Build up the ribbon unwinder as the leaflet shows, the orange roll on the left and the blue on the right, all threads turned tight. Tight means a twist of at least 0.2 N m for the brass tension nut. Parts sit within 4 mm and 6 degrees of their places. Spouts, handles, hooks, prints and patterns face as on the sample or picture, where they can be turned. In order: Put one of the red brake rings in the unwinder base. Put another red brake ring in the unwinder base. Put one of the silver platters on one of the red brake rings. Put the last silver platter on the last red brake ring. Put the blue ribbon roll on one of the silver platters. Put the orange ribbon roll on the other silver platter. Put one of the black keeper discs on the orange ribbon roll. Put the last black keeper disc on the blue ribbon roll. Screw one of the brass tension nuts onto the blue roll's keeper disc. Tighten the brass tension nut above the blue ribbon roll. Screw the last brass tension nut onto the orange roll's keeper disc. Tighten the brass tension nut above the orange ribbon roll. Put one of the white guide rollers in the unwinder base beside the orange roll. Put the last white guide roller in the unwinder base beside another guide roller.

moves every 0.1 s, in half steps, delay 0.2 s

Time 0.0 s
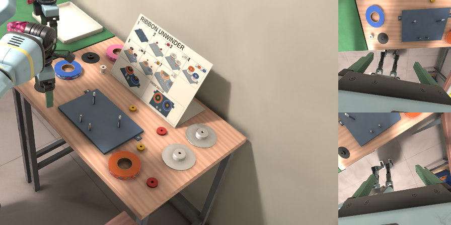C543 R431728492500600499549500413110e408677419 L420718564501600500548500413110e368691614

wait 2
R502500496
R506500492500502500500
R509500485502506498500
R511498479502508498500e487506483
R514498473502508498500e483508479
R516500467504510496500e482512475
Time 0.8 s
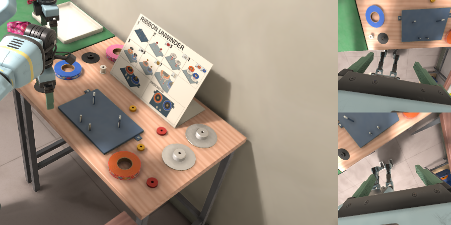C543 R432728489501600500546500411110e408679417 L420718564501600500548499413110e368691614

R518502463504512496500e482518469
R520504459504512498500e482520467
R521506455504514498500e482524465
R519508451506514498500e480530463
R519512449506514500500e480534461
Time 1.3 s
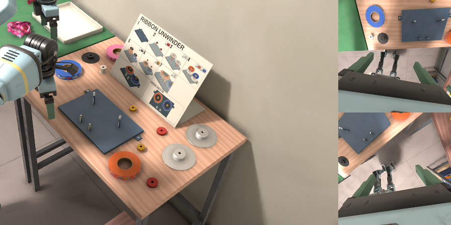C543 R437728480503600504537502407110e403682410 L420718564501600500548499413110e368691614

R519516449506514500500e482538461
R517520449506514500500e484542463
R515526451506512502500e486548463
R515530455508510504500e490552465
R514534459508508504500e494554468
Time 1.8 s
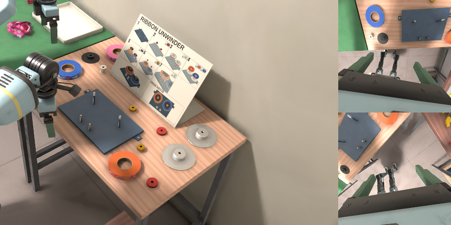C543 R442732466504599510525508403110e398692399 L420718564501600500548499413110e368691614

R512540465506508504500e498556472
R510544473506506504500e505558478
R511546481506502506500e509558481
R509546487504500506500e515558487
R510546495504498506500e519558491
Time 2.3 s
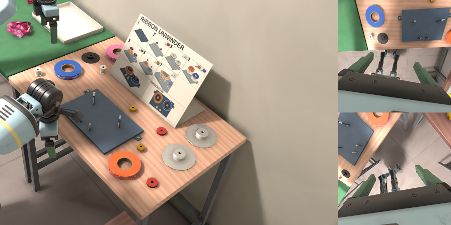C543 R445742457502598517518517403110e397708391 L420718564501600500548499413110e368690614

R508546502502496504500e524554497
R509544509500494504500e530554500
R509542515500490504500e532550504
R509540519500490502500e535540512
R509536523498490500500e535536512
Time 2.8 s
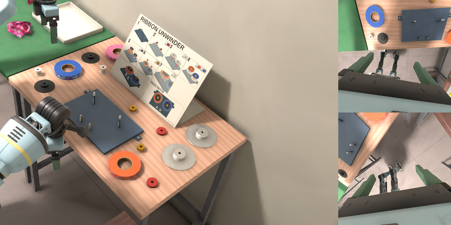C543 R447755457496598520521521404110e403723389 L420718564501600500548499413110e368690614

R508532526496488500500e537528516
R508528526494486500500e539522516
R508526526492486498500e537518520
R508520526492488496500
R507518524492488496500
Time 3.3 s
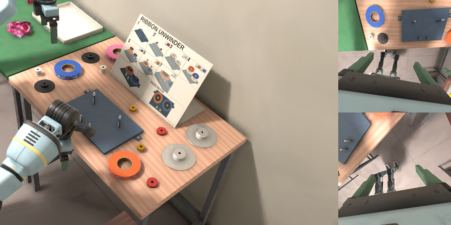C543 R450764464493598517531518407110e412732393 L420718564501600500548500413110e368691614

R507514522492488496500e527504518
R507510520492490496500e525498518 Le500494500
R507508518492490494500e523494517 Le500498498
R505506514492492494500e521498515
R505504512492492496500e519496515
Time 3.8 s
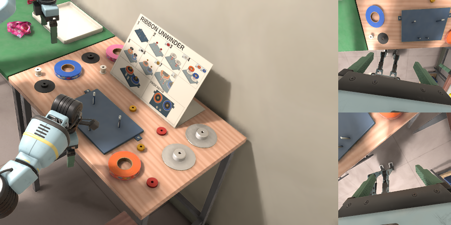C543 R452768469495600508542509410110e421734398 L420718564501600500548500413110e368690614

R505504510494494496500e515492513 Le500496498
R504504508494494496500e511494509
R504502506496496496500e510496507
R504500504496496498500
R502500502
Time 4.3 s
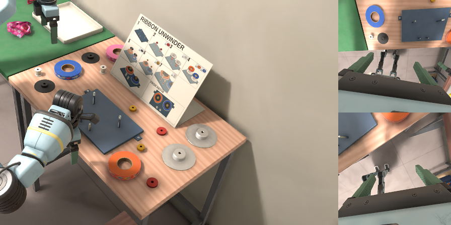C543 R453769472499600501548502412110e426732402 L420718564501600500548500413110e368690614

hold
hold
L497512516500498500500
L492524537500496500500
L488540561500492500500
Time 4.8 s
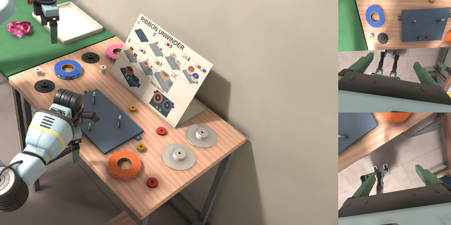C543 R454769473500600500549500413110e427732403 L420718564501600500549500413110e368690614

L487552577500490500500
L485560585500490500500
L483560587500490500500
L481560587500490500500
L483560587500490500500
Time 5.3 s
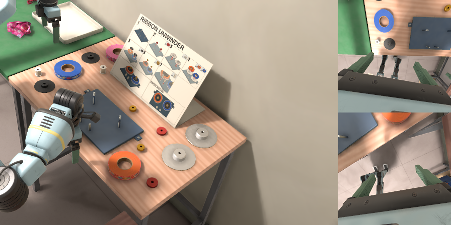C543 R454769473500600500549500413110e427732403 L417731582501600500555499417110e362697629

L483560589500488500500
L483560589500488502500
L483562589500490502500e450538541
Re500496500 L483562587502490500500e446534537
L481560587502490500500e450534533
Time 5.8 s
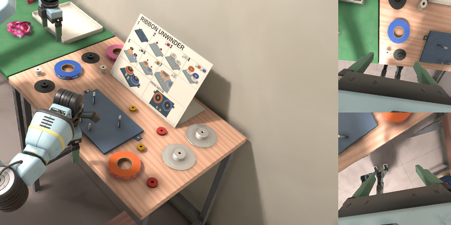C543 R454769473500600500549500413110e427732403 L413748606501600500564499423110e350710644

L483558587500490500500e452534529
L483562589500488500500
L483560587500488500500
L483558585500490500500
L485556579502490500500
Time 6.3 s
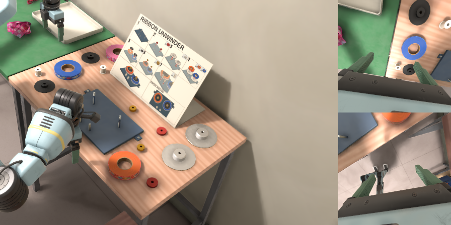C543 R454769473500600500549500413110e427732403 L408764630501600500571499430110e336719653

L488544563502492500500
R500502500 L493530543
L497514520500498500500
L498504506
hold
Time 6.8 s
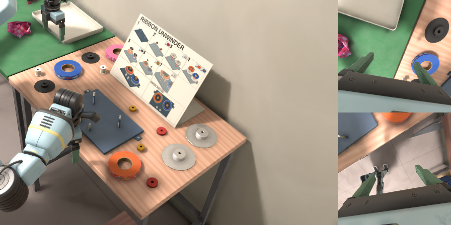C543 R454769473500600500549500413110e427732403 L405776647501600500575500434110e329726656

hold
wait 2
B501498501
B502494503
L502500500 B504490506
B505486508
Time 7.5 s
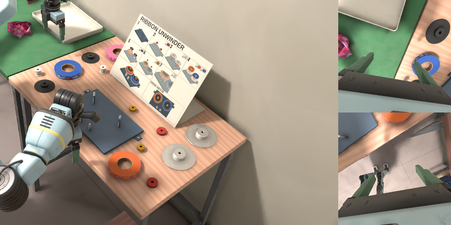C543 R454769473500600500549500413110e427732403 L405776647501600500576500435110e328727656

B507482509
B508479511
B510475514
B511472516
B512469517
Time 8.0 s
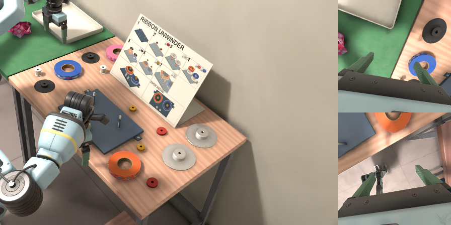C543 R463769471500600500552500415110e437732400 L408776644501600500578500437110e331727651

B513467518
B514466519
B514464520
B514463520
B515462521
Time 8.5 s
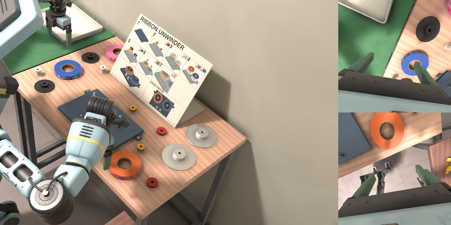C543 R480769468500600500558500418110e458732397 L413776637501600500582500443110e336727639

B516462521
B516462521
B515462520
B514463520
B513465519
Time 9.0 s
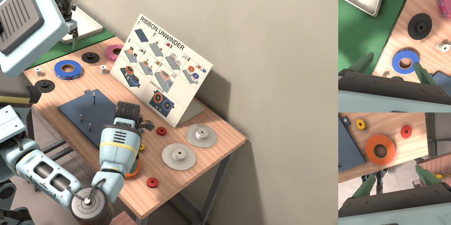C543 R500769467500600500564500423110e484732394 L421776630501600500586500449110e343727626

B513468518
B512469517
B511472516
B510475514
B509478512
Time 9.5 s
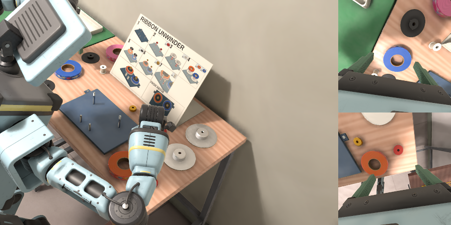C543 R518769467499600500569500428110e507732393 L427776624501600500589500455110e350727615

B507482510
B505486508
B504490505
B502494503
hold
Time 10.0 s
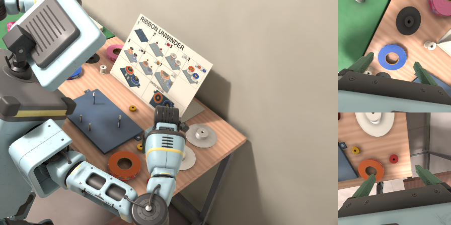C543 R528769468499600500572500430110e522732393 L431776621501600501591500459110e355727608

hold
R498502500500500500460
R498516500500500500460
R498534500500500500460
R496556502500498500474
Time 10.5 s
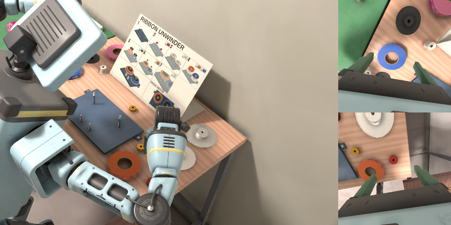C543 R529769468500600500572500431095e523732393 L431776621501600500591500459110e356727607

R496572502
R494582502502498498500
R494578502
R496562502
R498540502
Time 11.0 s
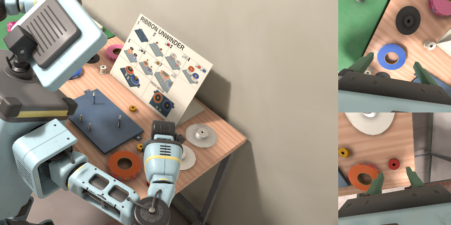C543 R528787468500600500573500431062e522735392 L432776621501600500591500459110e356727607

R498520502
R498506500500498500500
R500500500
hold
hold
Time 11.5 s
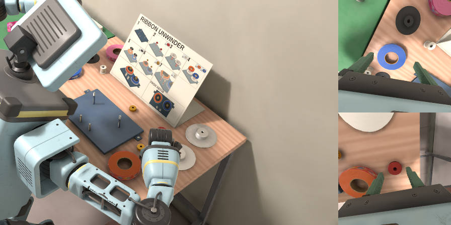C543 R527794469500600500573500432062e523737392 L432776621501600500591500459110e356727607

hold
R504510502
R506522502500498500500
R504528502
R502524502
R500514500
hold
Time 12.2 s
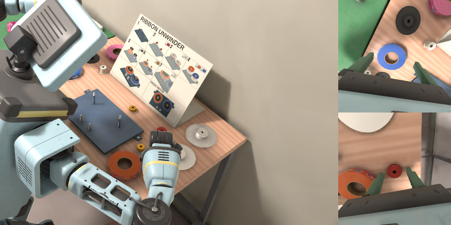C543 R528798469500600500574500433062e523738392 L432776621501600500591500459110e356727607

hold
R500500500500500500460
R500500500500500500460
R500500500500500500460
R500500500500500500460
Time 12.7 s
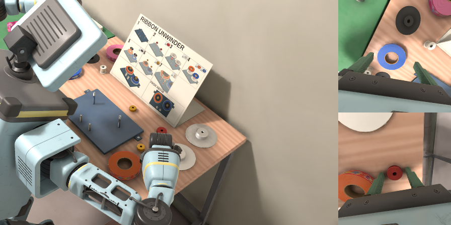C543 R528800469500600500574500433051e523738392 L432776621501600500591500459110e356727607

R500500500500500500490
R500500500500500500490
R500500500500500500490
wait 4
R500478500
R500456502
R496434506
R491420515
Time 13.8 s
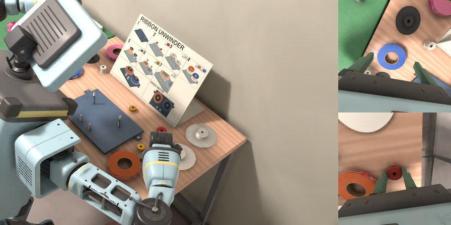C543 R528797469500600501574500433039e523738392 L432776621501600500591500459110e356727607

R482418533e520478533
R471430552e529474556
R458450573e537476578
R447472587e538478598
R444486594
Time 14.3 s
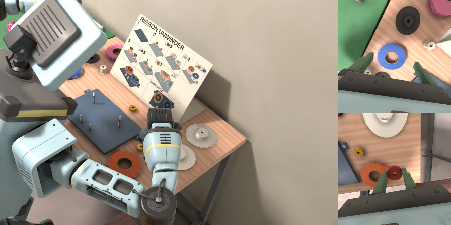C543 R523777478500600500574500433039e527733399 L432776621501600501591500459110e356726607

R444496596
R444502596
R442502596502500502500e509488612
R442500596e499486614
R444500596e491486613
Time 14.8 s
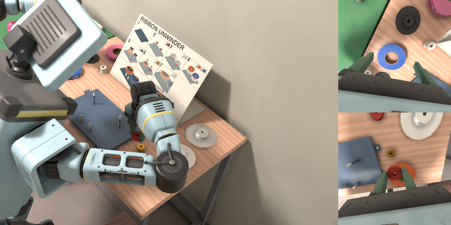C543 R508775503500600499574499433039e535729428 L432776621501600501591500459110e356726607

R444500594
R447504587
R460510567
R475512544
R487508519
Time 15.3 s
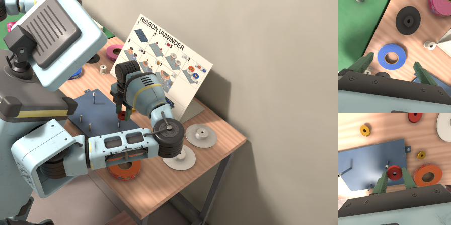C543 R494776527500600500574500433039e532726458 L432776621501600500591500459110e356727607

R496502504
R500500500
hold
hold
R504508500
R506516498498498498500
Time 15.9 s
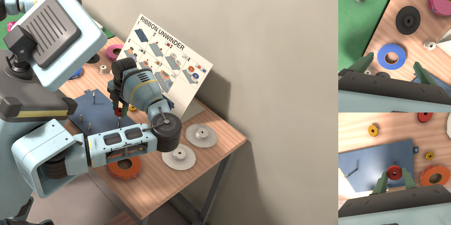C543 R492777531500600500574500433039e530727465 L432776621501600500591500459110e356727607

R506518498
R502516500500500500500
R500518500
R500524500
R500532500
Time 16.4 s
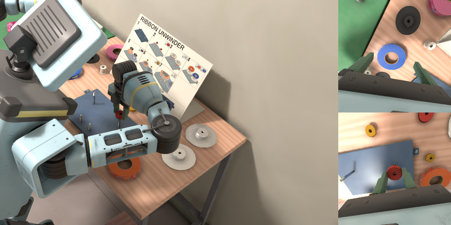C543 R493781531501600500574499433039e530729465 L432776621501600500591500459110e356727607

R500542500e500514502
R500548500
R500546500
R502540500
R502534500
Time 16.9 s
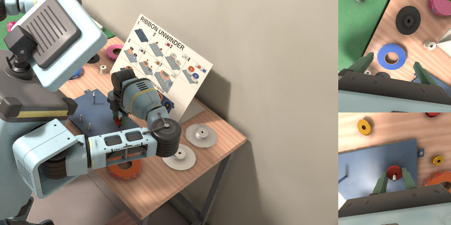C543 R492791531500600499574499433039e530733465 L432776621501600500591500459110e356727607

R502520500
hold
hold
R500502500500500500515
hold
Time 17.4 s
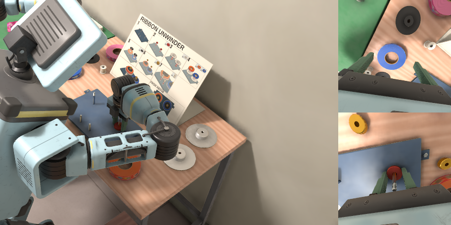C543 R492797531500600500574500433039e531737465 L432776621501600501591500459110e356727607

hold
hold
R500490500
R500472500
R500450500
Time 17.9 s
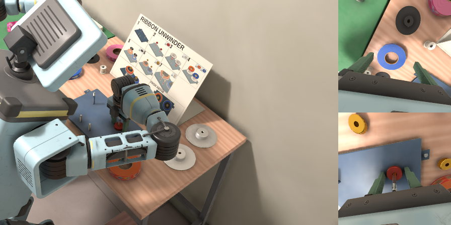C543 R492797531500600500574500433054e531737465 L432776621501600500591500459110e356727607

R500430500
R508420502500500500507e498456498
R522424503e500458492
R548446503e503470482
R578474505
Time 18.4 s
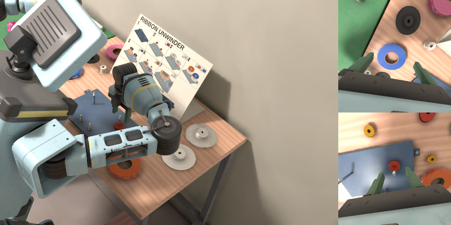C543 R494780531501600500574500433061e531730464 L432776621501600500591500459110e356727607

R599496506500498500500
R605508506
R599520506
R593538506500498498500
R580556505
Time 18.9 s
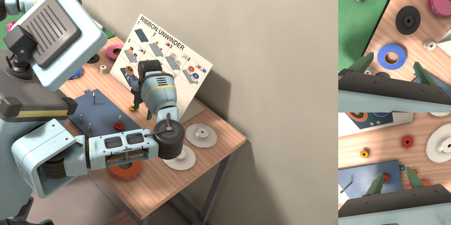C543 R516776533500600500575500434061e532728458 L432776621501600500591500459110e356726607

R566570504
R548568503
R532552502e500518502
R516528503
R506510502
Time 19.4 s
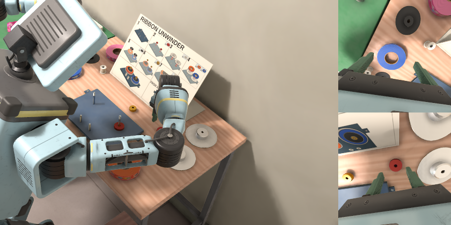C543 R534792534500600500575500434061e533736457 L432776621501600500591500459110e356726607

hold
hold
hold
R498512500
R498524500500498502500
R498528500
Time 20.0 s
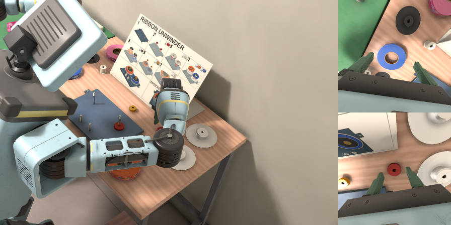C543 R536794534500600500575500434061e533737457 L432776621501600500591500459110e356727607

R500522500
R500514500
hold
hold
R500500500500500500460
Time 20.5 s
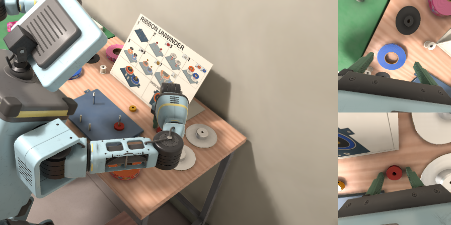C543 R536800534500600500576500435061e533739457 L432776621501600500591500459110e356727607

R500500500500500500460
R500500500500500500460
R500500500500500500460
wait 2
R500480500
R498460502
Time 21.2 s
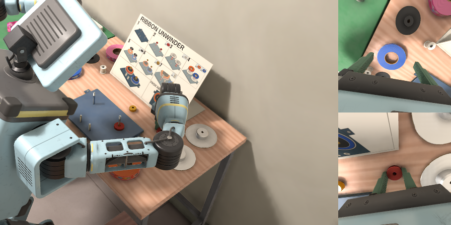C543 R536800534500600500576500435039e533740457 L432776621501600500591500459110e356727607

R494436502
R488426505e498460504
R475422512
R455430517
R433444524
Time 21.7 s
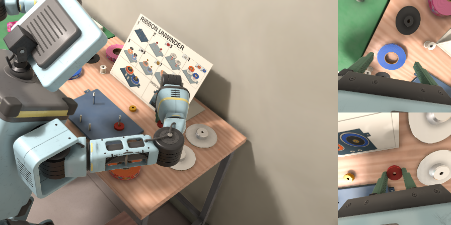C543 R534787535500600500576501435039e533734458 L432776621501600500591500459110e356727607

R416462531
R404482536e481484549
R402494536e479486549
R402500534
R402502534500500500500
